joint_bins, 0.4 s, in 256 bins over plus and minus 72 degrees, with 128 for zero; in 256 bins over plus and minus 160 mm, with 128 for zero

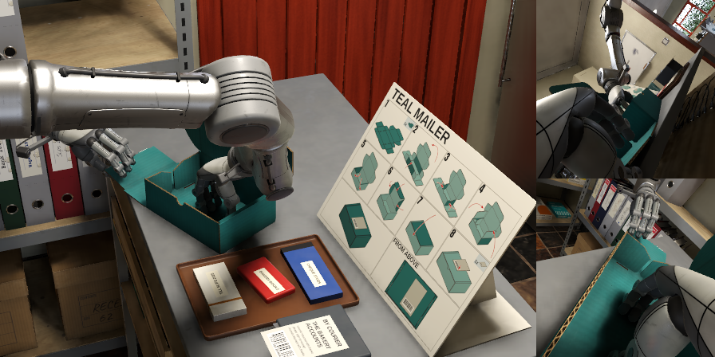R joints 75 37 -121 69 -8 28 74, 620 -84 878, 0 0 -100, 0 100 0, 46, tips 14 20 134, 25 83 135, 7 82 135, -11 83 132. L joints 7 26 -8 92 104 -62 -93, 554 160 885, 36 -61 -71, -5 74 -67, 32, tips 14 -26 134, 25 -75 135, 6 -74 135, -11 -74 131. Torso joints 874. Base. Camera -217 -1164 1864, 56 62 -55, 74 -67 0

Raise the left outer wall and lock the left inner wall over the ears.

128 128 128 128 128 128 128 116 128 128 128 128 128 128 128 128 128 128 128 128 132 130 128 132 126 130 137 67 128 129 128 128 132 128 128 133 128 128 133 128 128 128 128 128
